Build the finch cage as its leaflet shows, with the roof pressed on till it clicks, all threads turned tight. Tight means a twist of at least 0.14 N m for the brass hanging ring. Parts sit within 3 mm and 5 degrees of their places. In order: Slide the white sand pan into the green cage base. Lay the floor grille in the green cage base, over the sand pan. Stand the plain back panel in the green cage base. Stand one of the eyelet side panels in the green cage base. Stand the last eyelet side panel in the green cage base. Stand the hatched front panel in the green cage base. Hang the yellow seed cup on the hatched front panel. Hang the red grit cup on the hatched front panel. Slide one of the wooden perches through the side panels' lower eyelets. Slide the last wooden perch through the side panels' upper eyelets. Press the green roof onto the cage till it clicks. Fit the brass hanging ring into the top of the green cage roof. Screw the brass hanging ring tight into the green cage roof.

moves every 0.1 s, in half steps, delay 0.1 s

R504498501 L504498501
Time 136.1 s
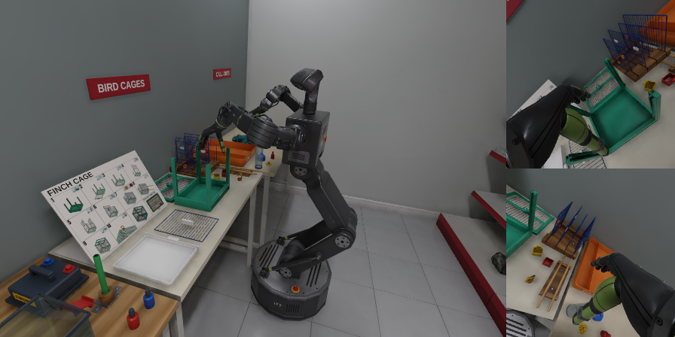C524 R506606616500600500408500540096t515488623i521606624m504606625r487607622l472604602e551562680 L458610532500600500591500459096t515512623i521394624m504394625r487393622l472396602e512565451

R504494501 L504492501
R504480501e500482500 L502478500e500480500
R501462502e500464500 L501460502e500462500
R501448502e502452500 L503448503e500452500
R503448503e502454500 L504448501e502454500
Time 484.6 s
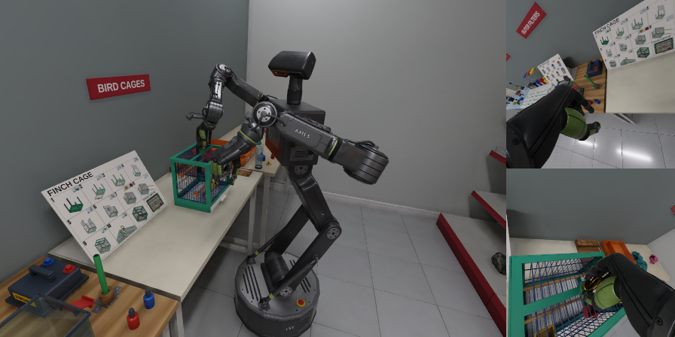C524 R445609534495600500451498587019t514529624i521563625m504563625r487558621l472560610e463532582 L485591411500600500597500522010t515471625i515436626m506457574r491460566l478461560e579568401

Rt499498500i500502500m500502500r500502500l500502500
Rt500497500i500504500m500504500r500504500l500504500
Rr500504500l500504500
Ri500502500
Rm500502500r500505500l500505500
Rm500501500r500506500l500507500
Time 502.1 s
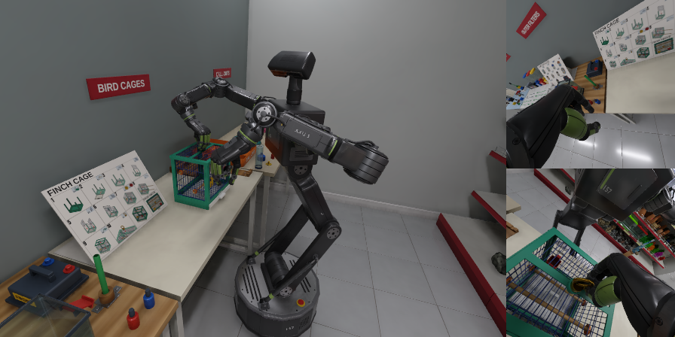C524 R445609535494600500589505455000t514542621i521552624m504549624r487550621l473552609e459549607 L485591411500600500598500522010t515471625i515436626m506457574r491460566l478461560e579568401

R506496501496546499500i500495498m500497499r500500501
R504498501t503508498r500502500l500502500
Rr500498500l500499500
Rt503509497m500497499l500498500
Rt502504499i500498500m500498500r500497500
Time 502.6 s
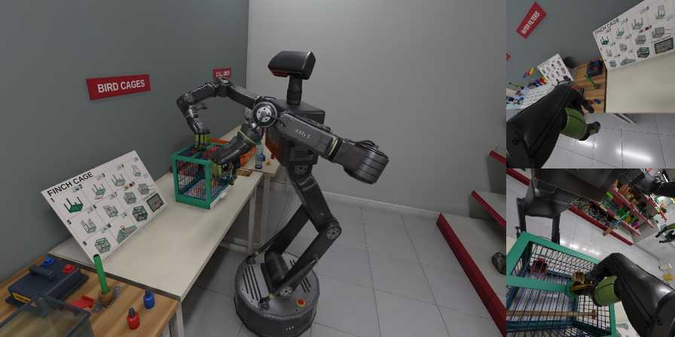C524 R445609535495600500579504438000t514541622i521551623m504548624r487548622l472550609e461549612 L485591411500600500597500522010t515471625i515436626m506457574r491460566l478461560e579568401

R503498503t501497502i500502502m500500501
Ri500501501
Rt501499501m500499500
Rt501501500i500499500m500498500
Ri500499500
hold
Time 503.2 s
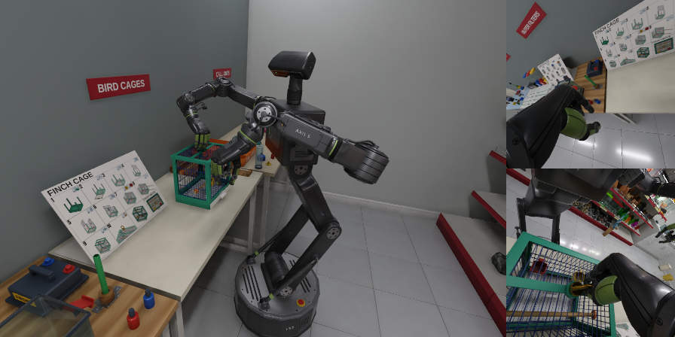C524 R445609535495600500579504438000t514538624i521551625m504547625r487547622l473549609e461549612 L485591411500600500597500522010t515471625i515436626m506457574r491460566l478461560e579568401

R500498502t501500500i500502500m500503500r500504500l499504500
R498498500t501495501i500508501m500511501r500512501l499511501
Rt501482501i500522501m500526502r499523501l500526500
Rt500479500i500523500m500527500r500523500l500522501
Rt500484500m501518499r501515499l500514500
Rr501510499l501508499
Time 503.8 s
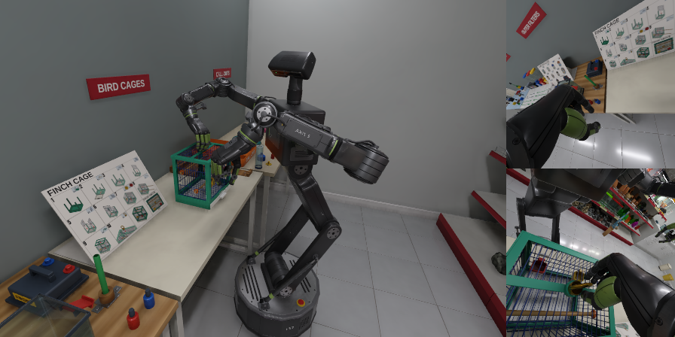C524 R445609534495600500579504438037t515521624i521573625m504573626r487571622l472574610e461549611 L485591411500600500597500522010t515471625i515436626m506457574r491460566l478461560e579568401

Rl501505499
hold
hold
R501498504500502500500
R497498514501508496500
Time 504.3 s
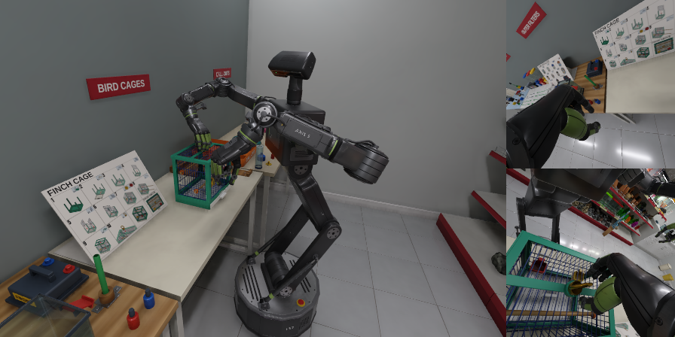C524 R445609534495600500578504438046t515516625i521577625m504577625r488578622l473579609e461549611 L485591411500600500597500522010t515471625i515436626m506457574r491460566l478461560e579568401

R495498523499516494500
R496498528499520494500e507518530
R500498527499522494500e509520533
R505498522499526496500
R510498517500530500500
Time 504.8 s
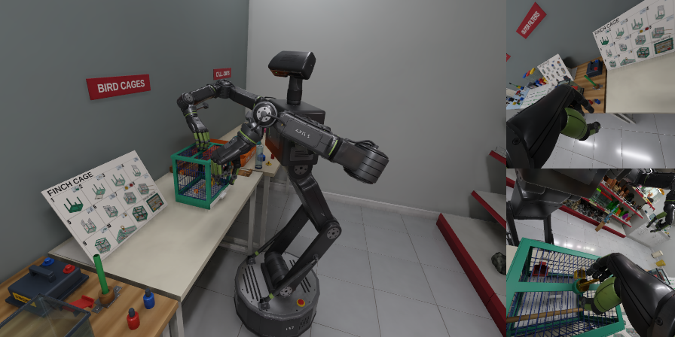C524 R444609540500600500566500424046t515516625i521577625m504577625r488578622l473579609e463552619 L485591411500600500598500522010t515471625i515436626m506457574r491460566l478461560e579568401

R511498513500526500500
R510498511500518500500
hold
hold
hold
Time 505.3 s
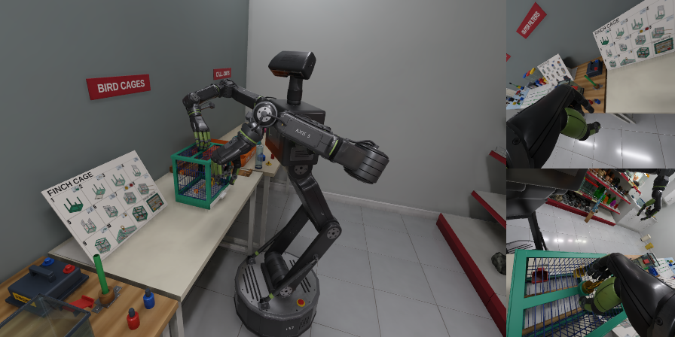C524 R446609542500600500554500416046t515516625i521577625m504577625r488578622l473579609e466552624 L485591411500600500597500522010t515471625i515436626m506457574r491460566l478461560e579568401

hold
hold
Rt500507500i500496501m500495500r500495500l500495500
hold
Ri500495500m500495500r500495500l500495500
Rt500505500i500493500m500495500r500495500l500495500
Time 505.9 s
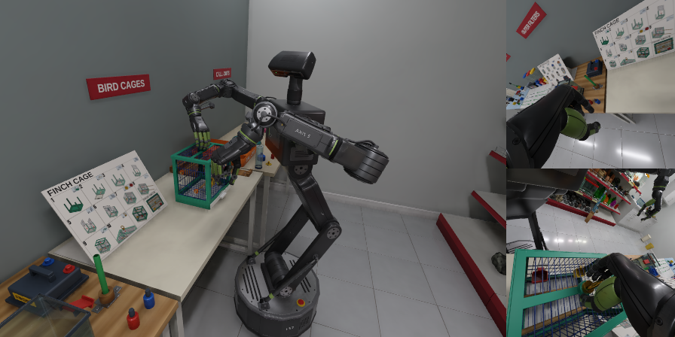C524 R446609542500600500555500416035t515523625i521573626m504572625r488573622l472574609e466552624 L485591411500600500597500522010t515471625i515436626m506457574r491460566l478461560e579568401

Rt500504500i500493500m500495500r500495500l500495500
Rt500504500i500494500m500495500r500495500l500495500
Rt500505500i500493500m500495500r500495500l500495500
Rt500505500i500494500m500495500r500495500l500495500
Rt500500499i500494500m500495500r500495500l500495500
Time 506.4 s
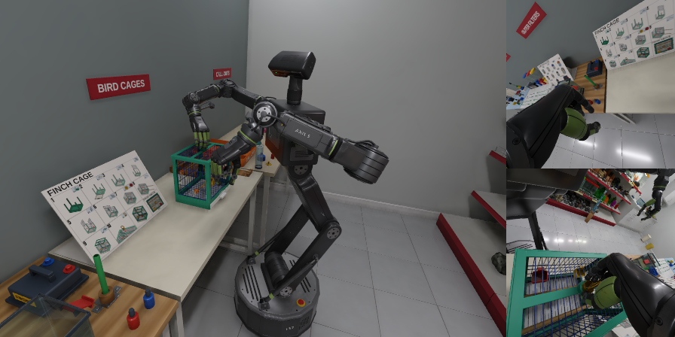C524 R446609542500600500555500416022t515527625i521563626m504564625r488565622l472567609e466552624 L485591411500600500597500522010t515471625i515436626m506457574r491460566l478461560e579568401

Rt500499499i500498499m500495500r500495500l500495500
Rt500506499i500496499m500499500r500493500l500493500
Rt502521495i499490497m500497498
Rt503531490i499485495m500495497
Rm500493497
